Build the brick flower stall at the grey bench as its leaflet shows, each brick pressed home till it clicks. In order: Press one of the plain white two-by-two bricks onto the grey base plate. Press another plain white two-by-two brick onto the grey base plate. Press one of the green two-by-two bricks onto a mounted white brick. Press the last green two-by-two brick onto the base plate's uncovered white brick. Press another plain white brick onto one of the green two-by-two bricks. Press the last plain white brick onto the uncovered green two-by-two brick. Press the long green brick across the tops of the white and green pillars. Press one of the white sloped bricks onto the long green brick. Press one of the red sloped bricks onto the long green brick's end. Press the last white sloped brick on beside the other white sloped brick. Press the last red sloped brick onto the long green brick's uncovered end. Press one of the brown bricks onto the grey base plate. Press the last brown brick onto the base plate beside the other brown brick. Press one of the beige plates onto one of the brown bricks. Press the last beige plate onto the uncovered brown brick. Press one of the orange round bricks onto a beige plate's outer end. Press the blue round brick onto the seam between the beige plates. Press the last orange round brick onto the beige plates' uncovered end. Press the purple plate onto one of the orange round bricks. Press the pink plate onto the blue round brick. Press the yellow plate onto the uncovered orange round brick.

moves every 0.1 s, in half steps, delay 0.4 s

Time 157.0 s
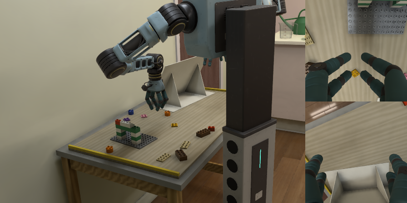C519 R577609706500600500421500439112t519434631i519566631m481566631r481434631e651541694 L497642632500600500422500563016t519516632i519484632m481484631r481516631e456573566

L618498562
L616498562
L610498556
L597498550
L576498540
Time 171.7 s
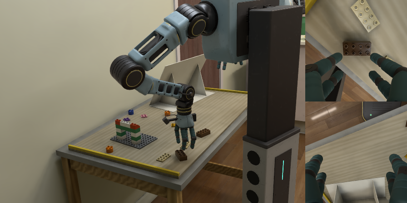C519 R592609682500600500421500439112t519434631i519566631m481566631r481434631e666541670 L522662570499600500474500597047t519532631i519468631m481468631r481532631e474572522

L501516497
L501512497t500495500i500505500m500505500r500495500
Lt500495500i500506500m500505500r500495500
Lm500505500r500495500
Lt500493499i500512497m500511498r500489498
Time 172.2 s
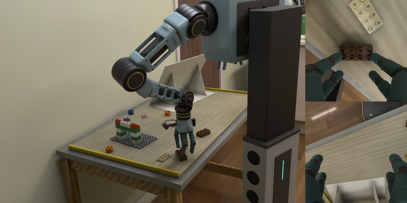C519 R592609682500600500421500439112t519434631i519566631m481566631r481434631e666541670 L522668570500600500474500597045t519531631i519469631m481469631r481532631e475574524

L499500498t500485495i500524491m500521492r500478492
L499490498t500481493i500529488m500525489r500475489
L498476501t500484495i500524492m500513495r500487495
L493458509500494500500t500489497i500518495m500498502r500503502
L481448524500488500500t500495499i500508498m500487505r500513505
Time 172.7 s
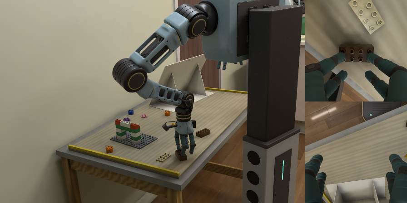C519 R592609683500600500421500439112t519434631i519566631m481566631r481434631e666541670 L522669570500600500474500597035t519526631i519475631m481477631r481523631e476575524

L460450548500480500500t500497500i500506499m500485505r500515505
L442462574500474500500r500511503
L427478592500472500500t500497499m500494501
L420490601500472500500
L417496605502472499500e488506555
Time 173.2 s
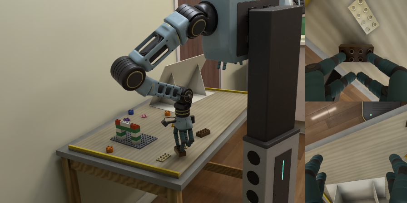C519 R592609682500600500421500439112t519434631i519566631m481566631r481434631e666541670 L520663572500600500471500596034t519525631i519474631m481490627r481510627e474572523

L415498605502472499500
L415500607501472502500t500495499i500507498m500502500r500498500
L415500607501470502500t500494499i500510497m500504499r500496499
L417500605501470502500t500492498i500512496m500506498r500494498
L418504602503472501500i500513496m500506498r500494498
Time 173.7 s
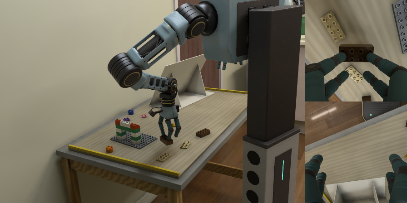C519 R592609683500600500421500439112t519434631i519566631m481566631r481434631e666541670 L505659591501600500453501588035t519526631i519475632m481479630r481521630e471572530

L426510590503472501500t500491498i500514496m500505499r500495499
L440518575503472501500t500490498i500515496m500504499r500496499
L460524548501474502500
L478528527501478502500t500491498i500513496m500500501r500501500
L490522508501486502500t500493498i500512497m500498501r500503501
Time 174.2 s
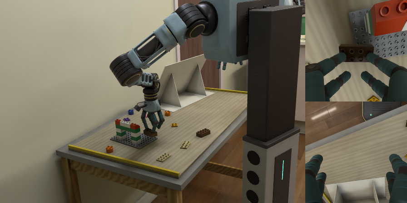C519 R592609683500600500421500439112t519434631i519566631m481566631r481434631e666541670 L487659614501600499435501576034t519526631i519475631m481484628r481516628e471575545

Lt500494498i500510497m500496501r500504501
Lt500496499i500506498m500493501r500507502
Lt500497500i500505499m500493502r500507502
hold
Lt500496499i500506498m500499500r500501500
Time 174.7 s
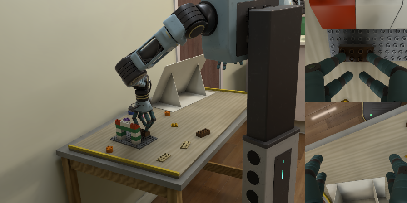C519 R592609683500600500421500439112t519434631i519566631m481566631r481434631e666541670 L479664625501600500423501564034t519526631i519475631m481486628r481514628e475578555

L502504499i500507499
L506514498m500501500
L504518499
L500514500t500495499i500508498m500501500r500499500
L494506502
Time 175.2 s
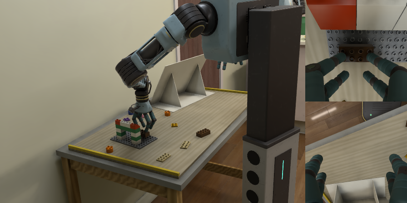C519 R592609683500600500421500439112t519434631i519566631m481566631r481434631e666541670 L479665625500600500422500563035t519525631i519474631m481479630r481521630e475578555

L493504498t500495499i500510497m500502499r500498499
L497502497t500494499i500512497m500504499r500496499
L502500495t500494499i500513497m500505499r500495499
L504502494t500492498i500515496m500505499r500495499
L503510497i500515496m500504499r500496499
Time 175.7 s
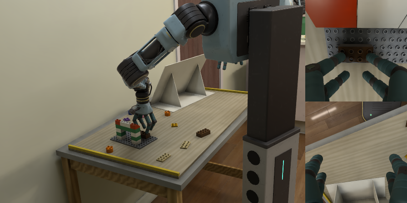C519 R592609682500600500421500439112t519434631i519566631m481566631r481434631e666541670 L479667625500600500422500563035t519524630i519473631m481480630r481520630e476579556

L501518497m500502499r500498499
L501522496t500492498i500513497m500499500r500501500
L501526496t500493499i500512498
L500528494
Lt500492498i500512497
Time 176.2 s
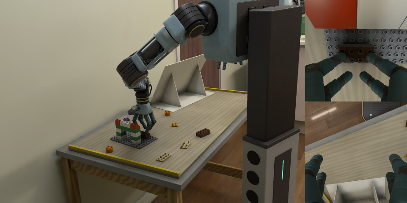C519 R592609682500600500421500439112t519434631i519566631m481566631r481434631e666541670 L479667625500600500422500563035t519525631i519474631m481486628r481514628e476579556

Lt500491498i500514497m500501500r500499500
Lt500490498m500502499r500498499
L501522496t500488498i500517496m500505498r500495498
Lt500487497i500519495m500506498r500494498
hold
Li500518495m500502499r500498499
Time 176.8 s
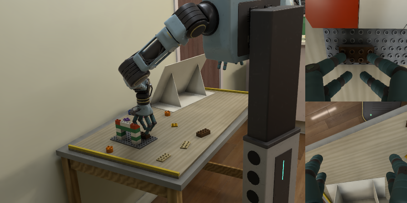C519 R592609682500600500421500439112t519434631i519566631m481566631r481434631e666541670 L479668625499600499422500563035t519526630i519475630m481486628r481515628e476580557

L501524496
Lt500489498i500516496m500498501r500502501
hold
Li500516497m500497501r500503501
L501514496t500493499i500511498m500493502r500506502
L499506498t500501501i500501501m500485504r500515504
L499502498t500506501i500494501m500481504r500519504
L499498498t500507501i500493501m500484502r500516502
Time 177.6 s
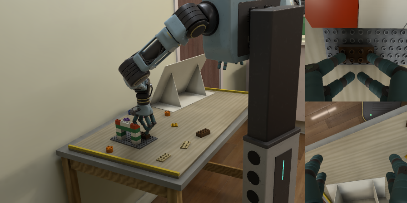C519 R592609682500600500421500439112t519434631i519566631m481566631r481434631e666541670 L479668625499600499422500563035t519526630i519475630m481490627r481510627e477580557

L499488498t500508501i500492501r500510501
L503476497t500505500i500492501
L509470497502510499500t500501500m500498500
L519468495502522499500t500499500i500499500
L534474494500534500500i500501500
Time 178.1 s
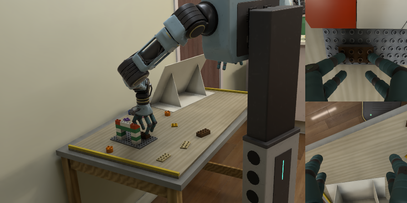C519 R592609683500600500421500439112t519434631i519566631m481566631r481434631e666541670 L479668625500600499422500563040t519529631i519473630m481472631r481527631e476580556

L547478494500542500500
L561484493500546500500
L571486491500548500500i500501500
L579490490500548500500
L583492489499548498500
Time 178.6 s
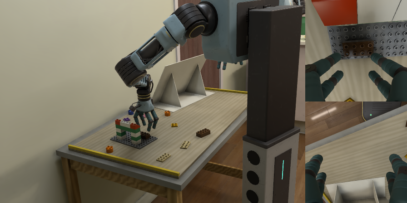C519 R592609682500600500421500439112t519434631i519566631m481566631r481434631e666541670 L482663625500600500429500571050t519533631i519466631m481468631r481532631e474578554

L586494490499548498500
L586494490499548498500
L586494490500548500500e509504524
L585494488500548500500
L588494490500548500500
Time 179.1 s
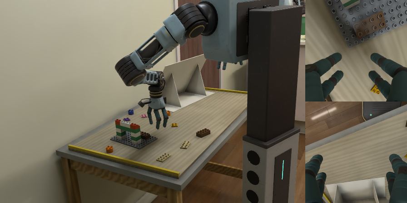C519 R592609682500600500421500439112t519434631i519566631m481566631r481434631e666541670 L496660623500600500458500591049t519532631i519467631m481468631r481532631e475578555

L588494490500548500500
L586494490500548500500
L585494488499548498500
L585494488499548498500
L585496488499548498500
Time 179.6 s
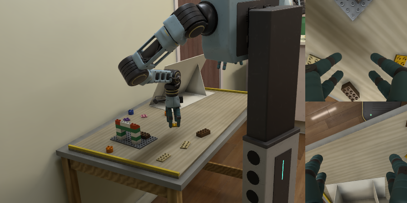C519 R592609683500600500421500439112t519434631i519566631m481566631r481434631e666541670 L515659621500600500493500600049t519532631i519467631m481468631r481532631e477579559

L583496489500548500500
L581498490500548500500
L573502491500548500500
L563508492499548498500
L549514493501548497500
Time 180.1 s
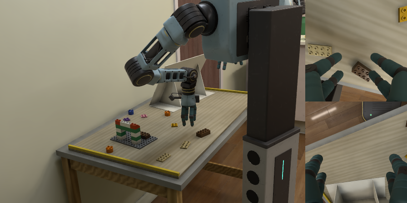C519 R592609683500600500421500439112t519434631i519566631m481566631r481434631e666541670 L533658619500600500528500596049t519532631i519467631m481468631r481532631e482582567

L536518493501548497500
L521520494502542499500
L509518497500536500500
L501510497500524500500
hold
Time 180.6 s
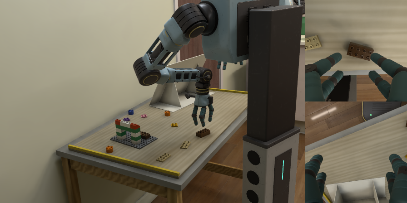C519 R592609683500600500421500439112t519434631i519566631m481566631r481434631e666541670 L548659618500600500560500580049t519532631i519467631m481468631r481532631e489584574

hold
L501500497
hold
hold
L499508498
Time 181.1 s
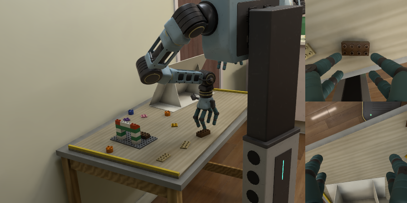C519 R592609683500600500421500439112t519434631i519566631m481566631r481434631e666541670 L551662618500600500578500563049t519532631i519467631m481468631r481532631e490584577

L497518497
L497526497
L497530497
L499528496
L499524496t500495500i500505500m500505500r500495500
L499518496
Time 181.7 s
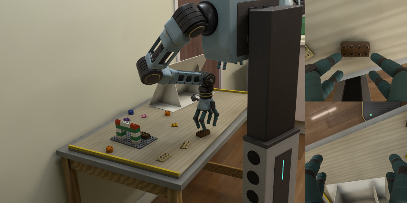C519 R592609683500600500421500439112t519434631i519566631m481566631r481434631e666541670 L551664618500600500578500563049t519532631i519467631m481468631r481532631e491584577

Lt500495500i500505500r500495500
L499506498t500495500i500505500m500505500r500495500
L499502498t500495500i500505500m500505500r500495500
Lt500499500i500501500m500501500r500499500
L499500498t500490497i500515496m500513496r500486496
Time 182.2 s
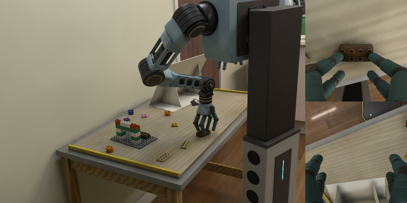C519 R592609683500600500421500439112t519434631i519566631m481566631r481434631e666541670 L551669617500600500578500563041t519528631i519471631m481472631r481528631e492586577

L499490498t500483494i500527490m500524491r500475490
L499478496500498500500t500481494i500529489m500525490r500474489
L493462498501488502500t500484495i500525491m500513495r500487494
L485454499500478500500t500488497i500520494m500499501r500501501
L465454504500466500500t500491498i500515496m500494503r500506503
